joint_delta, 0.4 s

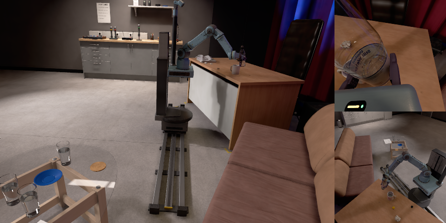R joints 38 46 14 96 83 64 5, 702 -155 975, 82 53 -20, 57 -79 23, 59. Torso joints 472. Base. Camera 33 -2514 1290, -5 92 -38, 100 7 3

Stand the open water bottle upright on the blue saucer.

R507488497499457533643497
